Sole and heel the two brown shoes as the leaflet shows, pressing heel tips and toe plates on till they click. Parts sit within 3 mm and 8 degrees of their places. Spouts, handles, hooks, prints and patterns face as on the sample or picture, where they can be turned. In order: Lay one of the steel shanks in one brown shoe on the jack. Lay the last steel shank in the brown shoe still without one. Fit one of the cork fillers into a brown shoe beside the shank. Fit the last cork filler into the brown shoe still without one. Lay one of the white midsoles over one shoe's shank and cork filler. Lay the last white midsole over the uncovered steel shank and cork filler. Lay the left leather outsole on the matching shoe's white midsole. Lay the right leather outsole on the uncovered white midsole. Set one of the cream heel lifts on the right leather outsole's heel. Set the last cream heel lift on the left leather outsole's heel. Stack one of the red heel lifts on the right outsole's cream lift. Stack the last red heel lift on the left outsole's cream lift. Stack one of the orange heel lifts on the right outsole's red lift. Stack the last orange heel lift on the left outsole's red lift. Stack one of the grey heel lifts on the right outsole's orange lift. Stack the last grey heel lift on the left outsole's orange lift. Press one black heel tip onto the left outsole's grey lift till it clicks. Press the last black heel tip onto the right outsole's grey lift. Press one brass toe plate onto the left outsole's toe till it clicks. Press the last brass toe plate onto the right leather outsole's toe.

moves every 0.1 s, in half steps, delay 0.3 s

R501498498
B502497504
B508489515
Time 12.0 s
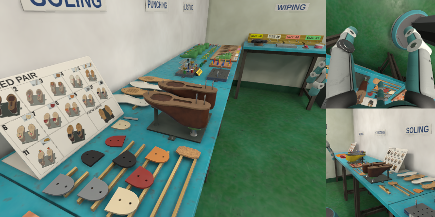C528 R618542356500600500422500437158t500410647i585472647m553573647r447573647l415472647e611395299

B517479530
B525469545
B532461557
R499502504 B537455565
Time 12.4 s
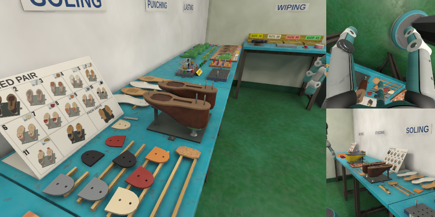C528 R615541359500600500424500435158t500410647i585472647m553573647r447573647l415472647e611395301

B540452570
B541452571
B539453569
B536457564
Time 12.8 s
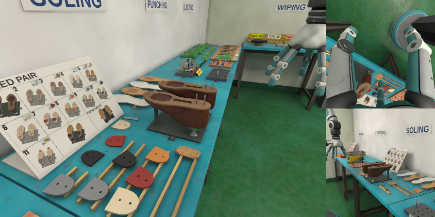C528 R597542380500600500437500423158t500410647i585472647m553573647r447573647l415472647e603395320

B530463555
B524471543
B515481529
B507491514
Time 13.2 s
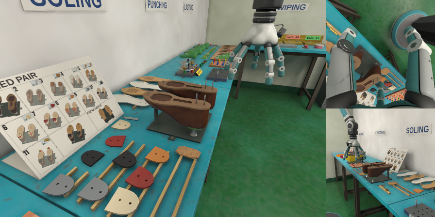C528 R575542397500600500452500413158t500410647i585472647m553573647r447573647l415472647e590395341

hold
hold
hold
hold
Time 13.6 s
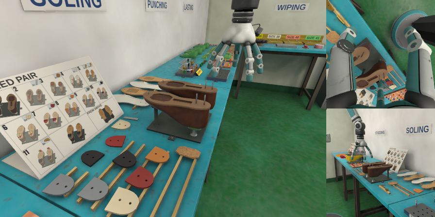C528 R562542404500600500460500408158t500410647i585472647m553573647r447573647l415472647e582395350

hold
hold
hold
hold
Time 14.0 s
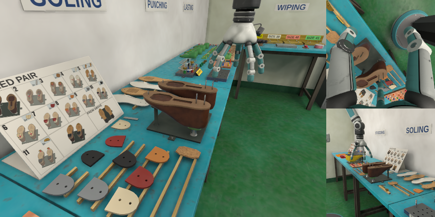C528 R562542404500600500460500408158t500410647i585472647m553573647r447573647l415472647e582395350

R499498504500504500500t500503500i497501500m498498500r502498500l503501500
R496500512500510500500t500506500i494502500m496495500r504495500l506502500
R493502527500520500500t500509500i492503500m495493500r505493500l508503500
R487502542500528500500t500510500i491503500m494492500r506492500l509503500
R483504554500538500500t500509500i490503500m494492500r506492500l510503500
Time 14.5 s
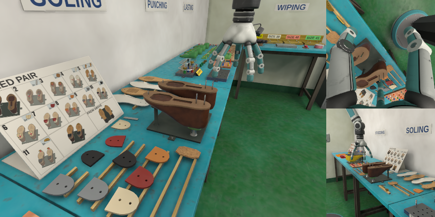C528 R562542404500600500460500409158t500410647i585472647m553573647r447573647l415472647e582395350

R481504562502544501500t500507500i490503500m494491500r506491500l510503500
R480504567502546501500t500505500i490503500m494491500r506491500l510503500
R480504567500548500500t500505500i490503500m494491500r506491500l510503500
R480504567500548500500t500506500i490503500m494491500r506491500l510503500
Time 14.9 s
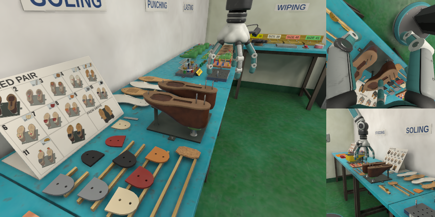C528 R559543413500600499441500419138t500423647i574476647m545563647r455563647l426476647e581399355

R480504567502546501500t500507500i490504500m493491500r506491500l510504500
R480504567503546500500t500508500i489504500m493491500r507491500l511504500
R481504565501546498500t500509500i489504500m493491500r507491500l511504500
R478504565500546500500t500509500i489503500m493491500r507491500l511503500
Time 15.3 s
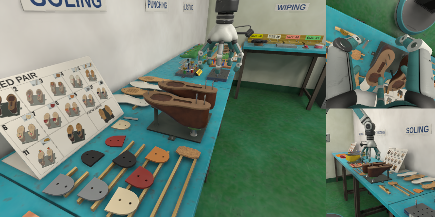C528 R555544426500600499419500441120t500429647i563479647m539553647r461553647l437479647e579407362

R479504564502546501500t500509500i489503500m493491500r507491500l511503500
R482504556502542501500t500508500i489503500m493490500r507490500l511504500
R486502547502534501500t500509500i489504500m493490500r507490500l511504500
R490500532502524501500t500510500i488504500m493490500r507490500l511504500
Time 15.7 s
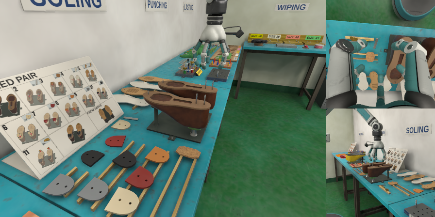C528 R550545442501600499403500476092t500440647i549484647m530542647r470542647l451484647e576417369

R494498518502514501500t500511500i488504500m493490500r507490500l512504500
Rt500511499i488504499m493490499r507490499l512504499
Rt500511499m496495499r504495499l511503499
Rt500511500i494502500m496495500r504495500l506502500
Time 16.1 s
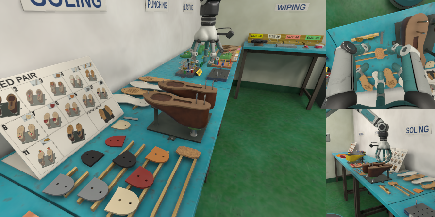C528 R547546453500600500400500502066t500451647i536488647m522530647r478530647l464488647e575426374

R500498497t500512500i496501500m497496500r503496500l504501500
Rt500511500i497501500
Rt500503499i494502498m497495498r504495498l506502498
R502496497t500508496i485505493m491488493r509488493l514505493
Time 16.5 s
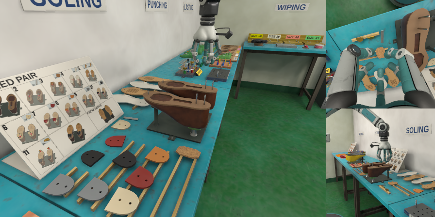C528 R546546454500600500400500504044t500465646i525492646m516522647r484522647l476492647e575427374

R502494494t500502500i500500501m501500500r500500501l500500501
Rt500503499i498501499m498498499r502498499l502501499
Rt500507497i493503496m495493496r505493496l508502496
R501498498t500499501i505499501m503504502r497504501l495498501
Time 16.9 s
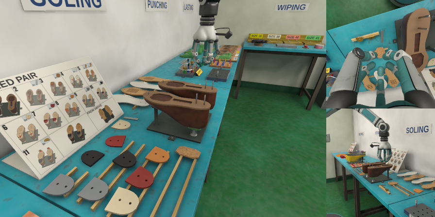C528 R546546454500600500400500504026t500475645i518494645m511516645r489515645l482494645e575427374

Rt500498503i507498503l493498503
R501500498t500496503r494508504
R502510497e499514502
R501522496e498528499
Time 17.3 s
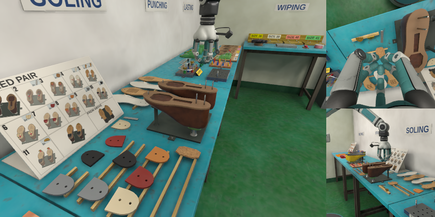C528 R546546454500600500400500504015t500481643i513496642m508511642r492511643l487496642e575426374

R501536496e498540499
R500544497e499548502
R501552498e498552503
R501552498e498552503
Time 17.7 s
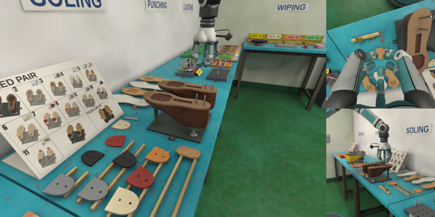C528 R546549454500600500400500504030t500477646i522493646m513518646r487519646l478493647e575429374

R501544498e499546502
R502538497e500542500
R502538497e500542500
R502540497e499544502
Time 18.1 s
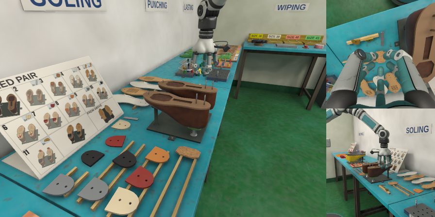C528 R546560454500600500400500504030t500477646i522493647m514519646r487519646l478493647e575440374

R500538497e497544500
R500540497e497544500
R500540497e499544502
R501538498e499542502
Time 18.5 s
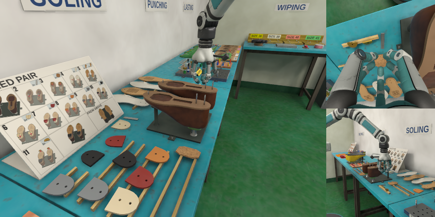C528 R546569454500600500400500504030t500477646i522493647m514519646r487519646l478493647e575449374

R501536498e500540500
R502534497e500540500
R502528497e500538497
R501516498e500526497
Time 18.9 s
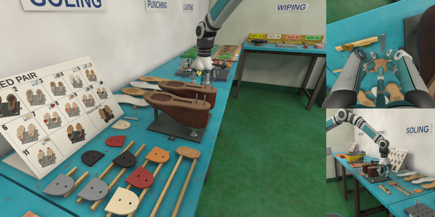C528 R546577454500600500400500504030t500477646i522493647m514519646r487519646l478493647e575458374

hold
hold
hold
hold
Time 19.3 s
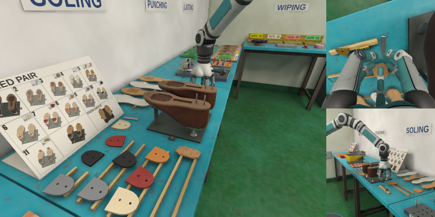C528 R546585454500600500400500504030t500477646i522493647m514519646r487519646l478493647e575465374

hold
R501506496
R500516493
R498532489
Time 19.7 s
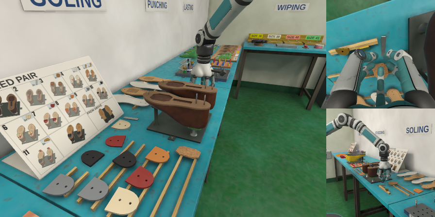C528 R546585454500600500400500504030t500477646i522493647m514519646r487519646l478493647e575465374

R496542488
R498540489
R500530493
R501518496
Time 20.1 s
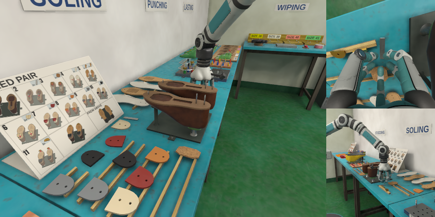C528 R546590453500600500400500504030t500477646i522493647m514519646r487519646l478493647e574466375

R501508498
hold
hold
Rt500501500i498500500m499499500r501499500l502500500
